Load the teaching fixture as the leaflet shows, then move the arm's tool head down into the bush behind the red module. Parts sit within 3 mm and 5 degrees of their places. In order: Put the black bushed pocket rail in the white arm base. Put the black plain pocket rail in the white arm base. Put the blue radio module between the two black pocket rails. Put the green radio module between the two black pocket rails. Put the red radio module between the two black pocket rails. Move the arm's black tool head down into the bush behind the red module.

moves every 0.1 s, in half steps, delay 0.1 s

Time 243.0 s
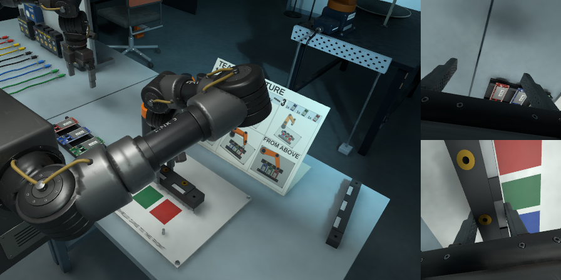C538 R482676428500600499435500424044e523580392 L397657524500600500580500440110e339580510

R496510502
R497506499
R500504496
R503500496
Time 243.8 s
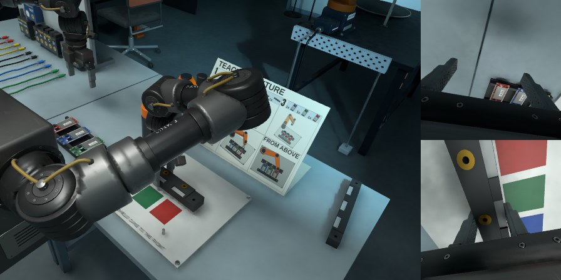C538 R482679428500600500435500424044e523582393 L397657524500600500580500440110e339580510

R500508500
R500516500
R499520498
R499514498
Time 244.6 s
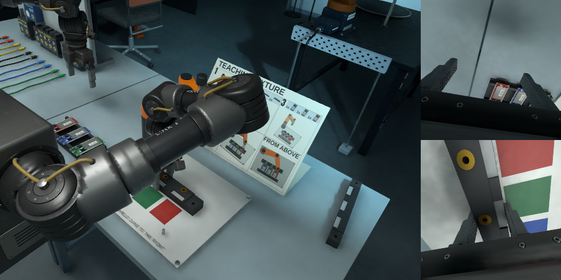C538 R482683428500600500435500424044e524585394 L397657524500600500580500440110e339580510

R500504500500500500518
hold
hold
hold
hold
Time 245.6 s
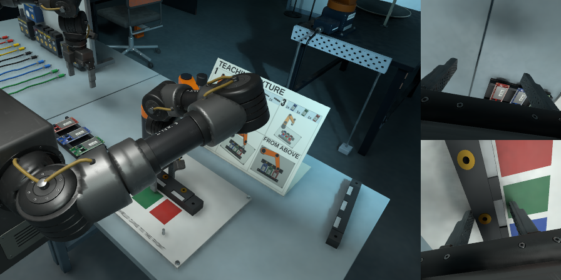C538 R482682428500600500435500424062e524585394 L397657524500600500580500440110e339580510

R531424494498488496500
R567446488495474494500
R601472485494462492496
R618488484493458490500
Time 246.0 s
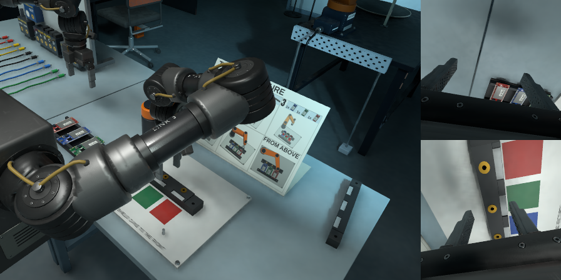C538 R488669427502600499442501419062e524574387 L397657524500600500580500440110e339580510

R620496483494456487500e519490451
R618496484494456487500e516492455
R617496485496456486500e518496454
R618496487498458486500e517500457
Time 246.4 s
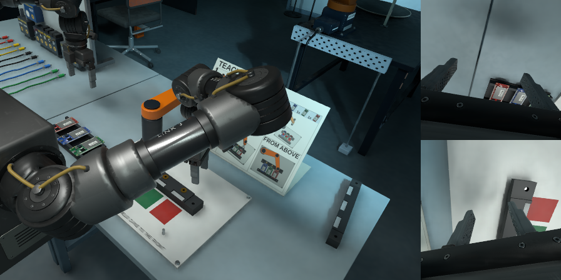C538 R509668424509600497465500406058e529573376 L397657524500600500580500440110e339580510

R619496486499458485500e516500455
R621496485500458487500e517504452
R619496486500458487500e517506452
R618496488502458486500e517512452
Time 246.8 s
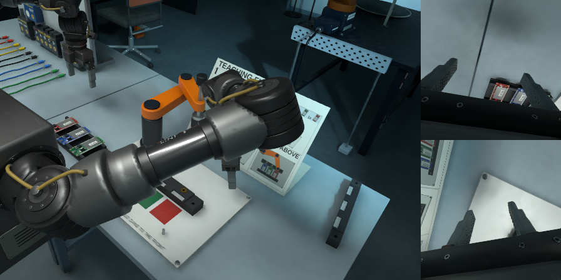C538 R535667421519598500497500400058e532573367 L397657524500600500580500440110e339580510

R618496488502458486500e522528448
R620496487504458485500e523534445
R618498488504458485500e523542445
R617498489507458486500e522548448
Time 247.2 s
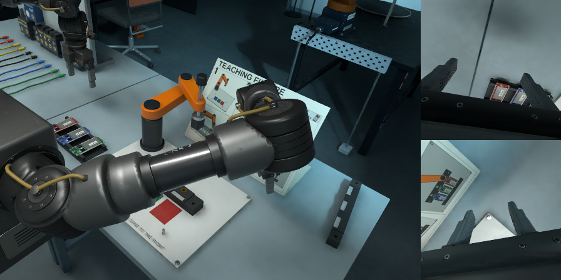C538 R559666419526596507527500404058e536577357 L397657524500600500580500440110e339580510

R617500491507458486500e520554453
R621500494507460486500e514546465
R619502499507460488500e509538482
R616504503510460489500e507528501
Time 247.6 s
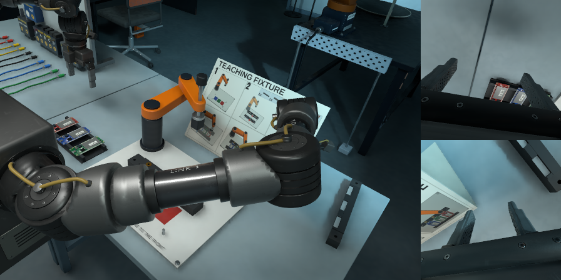C538 R582666417530593519553500415058e540587348 L397657524500600500580500440110e339580510

R618506506510458489500
R616508507510458489500
R606512510510462489500
R584520509509470491500
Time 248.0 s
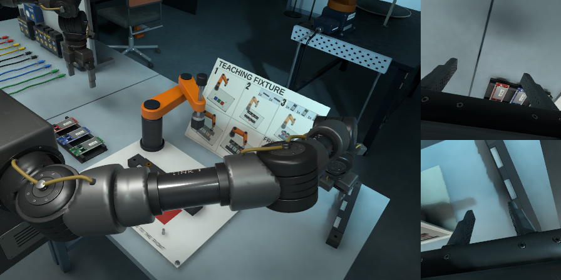C538 R605667417528590533575501434058e541593352 L397657524500600500580500440110e339580510

R566526509508476494500e488570587
R543528506506484495500e488570574
R520532506503492496500e491552542
R506524504e498526514
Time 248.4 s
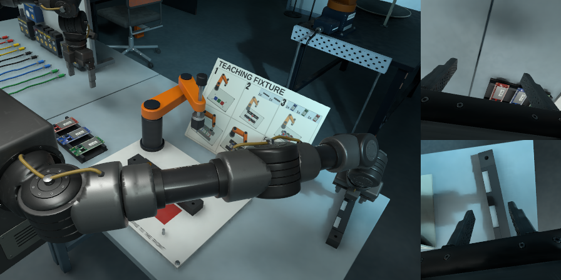C538 R619671418525587542585501448058e539605368 L397657524500600500580500440110e339580510

Re499508503
R500500500
hold
hold
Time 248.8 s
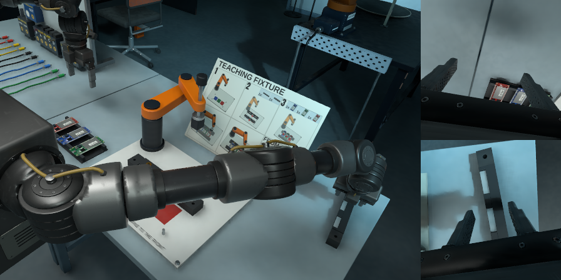C538 R620674419525587543586500449058e539608369 L397657524500600500580500440110e339580510

R501510497
R501522493500502500500
R500538491
R500544496
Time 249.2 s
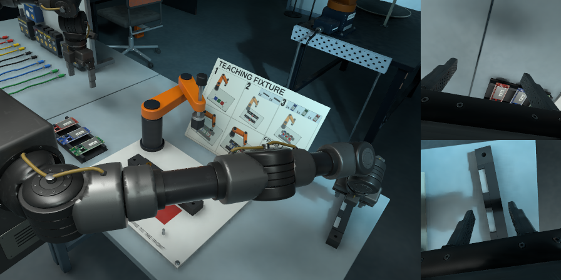C538 R620676418526587543586500448058e539609369 L397657524500600500580500440110e339580510

R501542497
R500534500
R500518500
hold
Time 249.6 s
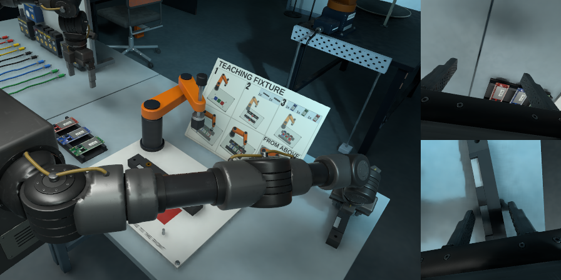C538 R620685417526587542585500448058e539615369 L397657524500600500580500440110e339580510

hold
R500500500500502500461
R500500500
hold
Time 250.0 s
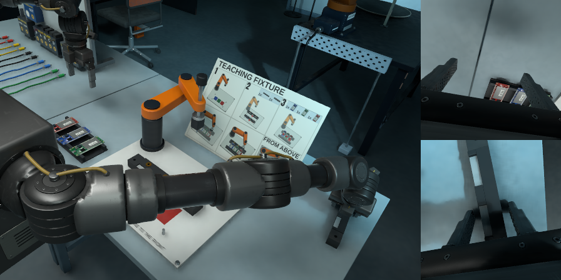C538 R620685417526587542585500447058e538615369 L397657524500600500580500440110e339580510

hold
hold
hold
R500498500
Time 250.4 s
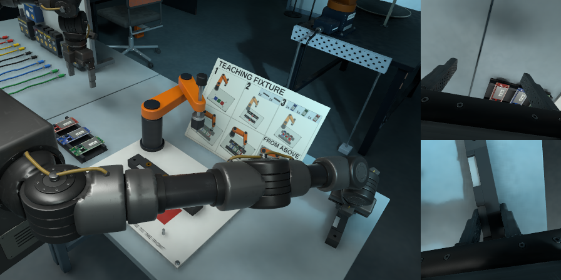C538 R620685417526587542585500447032e538615369 L397657524500600500580500440110e339580510

R500490500
R500480500
R500464500
R497454499
R499452498
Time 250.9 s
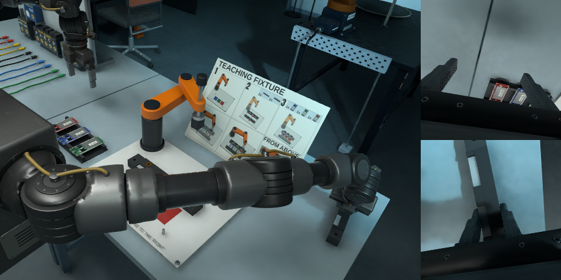C538 R620683417526587542585500447032e539613369 L397657524500600500580500440110e339580510

R499464498
R500480500
hold
hold
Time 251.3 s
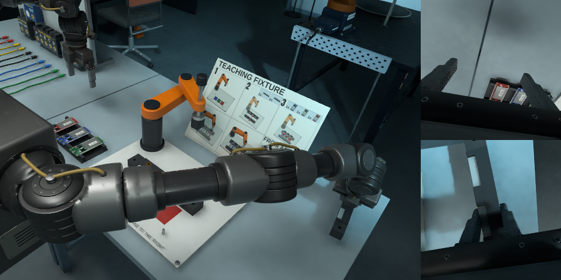C538 R620676417526587542585500447032e539608368 L397657524500600500580500440110e339580510

hold
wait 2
R497498499
R497496499
hold
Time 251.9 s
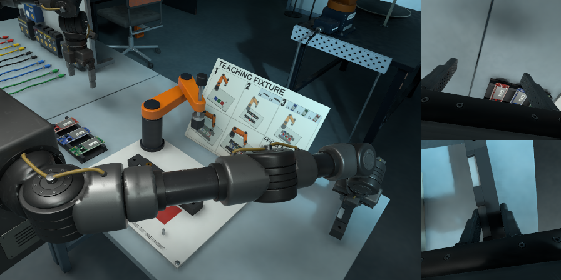C538 R620676417526587542585500447032e539608368 L397657524500600500580500440110e339580510

hold
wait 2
R496482500
R490472498502504499500
R468470497502514499500e513466430
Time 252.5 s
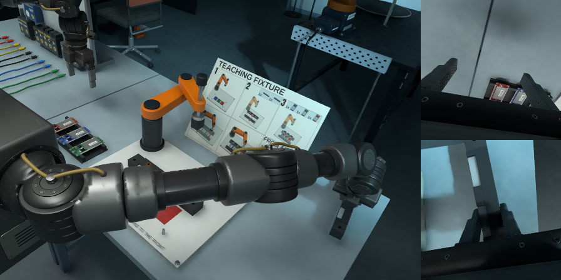C538 R620675417526587542585500447032e540607367 L397657524500600500580500440110e339580510

R443474496500522500500
R421472497498528501500
R408480497500534500500
R398486499500538500500
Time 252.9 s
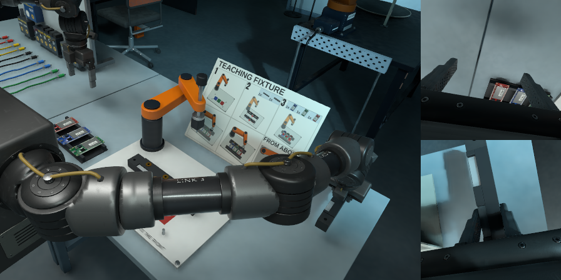C538 R611670417532587538577500436032e542601350 L397657524500600500580500440110e339579510

R393492498500540500500
R388494497501540502500
R386496497499540503500e497480508
R384496497499540503500e497472530
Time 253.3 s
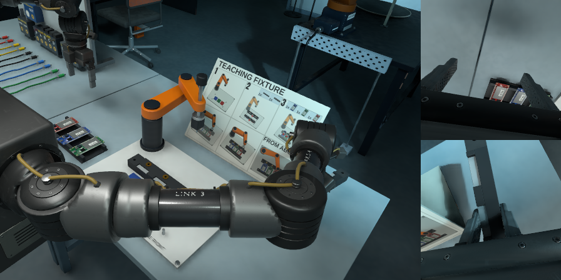C538 R590668416542586528556500417032e543600339 L397657524500600500580500440110e339579510

R381496496499538503500e494456547
R380496499499538503500e489440565
R378498495499536503500e478424585
R381498496498536501500e468418601
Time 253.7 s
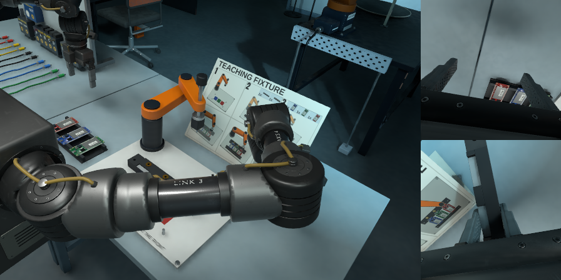C538 R567667416548586517532501405032e541592347 L397657524500600500580500440110e339580510

R380498495496536502500e454414614
R380498495496536502500e440414621
R379498493496536502500e423416627
R381498492498536501500e418430621
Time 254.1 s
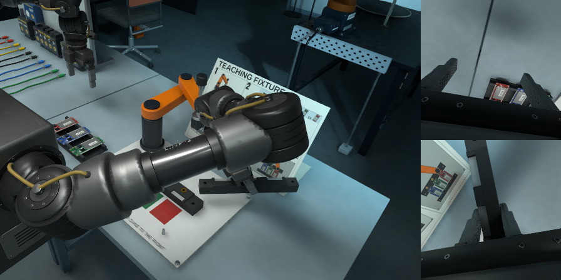C538 R543667415550586505508501400032e533575368 L397657524500600500580500440110e339580510

R380498490498538501500e411444615
R381500487498540501500e409458607
R380500484496540502500e410470595
R380500484496538502500e419486582
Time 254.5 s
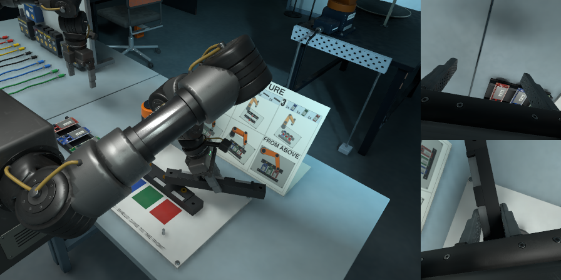C538 R520667414550586492483501401032e516564391 L397657524500600500580500440110e339580510

R378502480498538501500e424496573
R379500478498538501500e425498566
R380500475498536501500e428498558
R381500472498534501500e429500551
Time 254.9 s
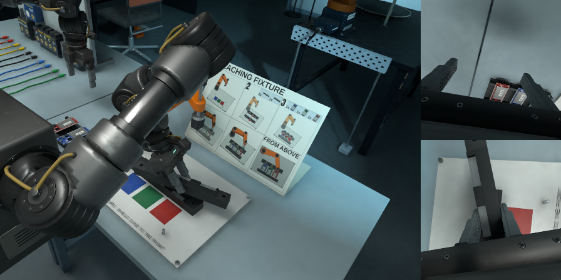C538 R496667410546587480459501409032e500562406 L397657524500600500580500440110e339580510

R380500470498532501500e429502547
R393504471496528502500e436510541
R410516474496522502500e448520540
R440526480498514501500
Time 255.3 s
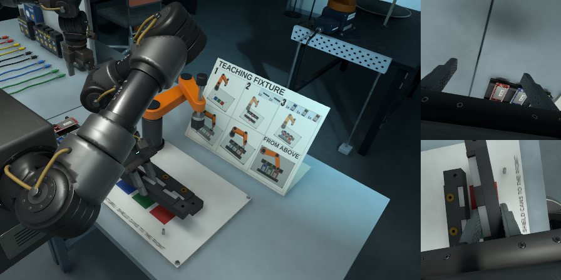C538 R475667406541587472442501418032e486562415 L397657524500600500580500440110e339580510

R469532490
R492530497
R499526498498502501500
R500516500
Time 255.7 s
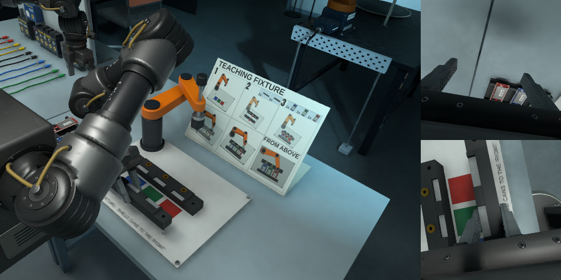C538 R465673403538587468436500423032e482568421 L397657524500600500580500440110e339580510

hold
hold
R499498498
hold
hold
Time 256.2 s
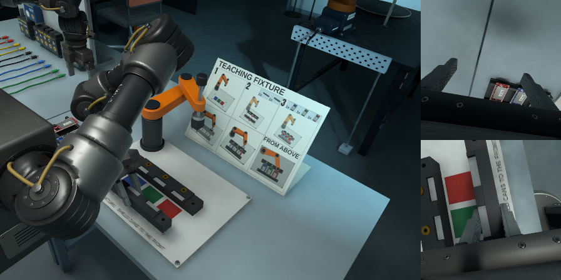C538 R465675403538587467435499424032e482571422 L397657524500600500580500440110e339580510

hold
R500502500
R502508499
R504512498
R502510499
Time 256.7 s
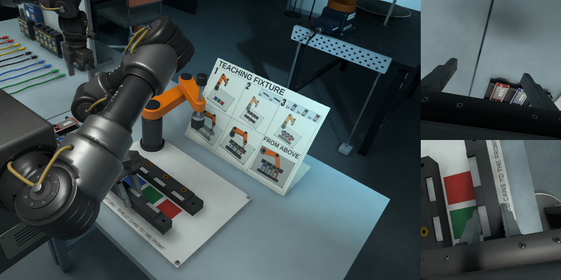C538 R466676402538587467435499424032e482572422 L397657524500600500580500440110e339580510

R499506503502502499500
R497502504
R496500500
R496500497500500500500
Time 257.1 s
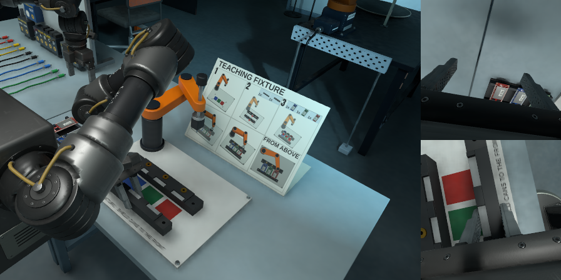C538 R466678403538587467435500424032e482574423 L397657524500600500580500440110e339580510

R498502496
R500504496
R501508497
R500512500
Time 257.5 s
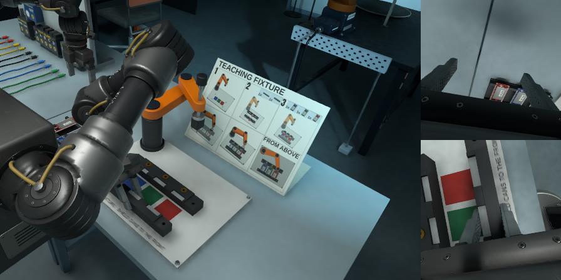C538 R466679402538587468435500424032e482574424 L397657525500600500580500440110e339580510

R498518501
R498520501
R500512500
R500504500
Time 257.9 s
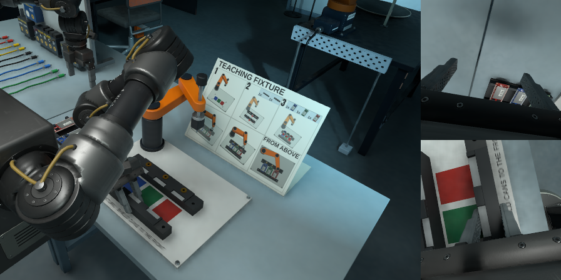C538 R466682402538587467435500424032e482578425 L397657524500600500580500440110e339580510

hold
hold
hold
R500502500500500500518
hold
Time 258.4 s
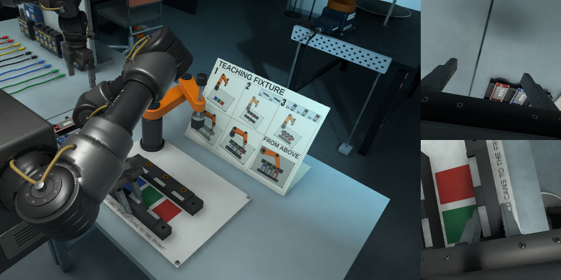C538 R466683402538586467435500424032e482578425 L397657524500600500580500440110e339580510

hold
hold
hold
hold
R499492498
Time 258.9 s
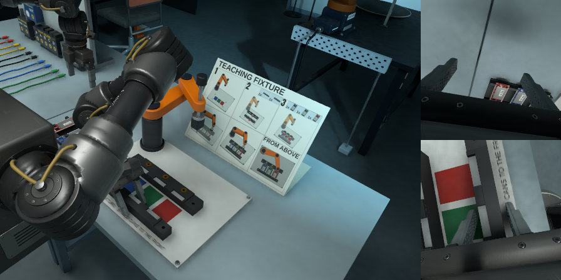C538 R466683402538586467435500424050e481579425 L397657524500600500580500440110e339580510

R500478500
R500458500
R500436500e503432470
R501432497e503428465
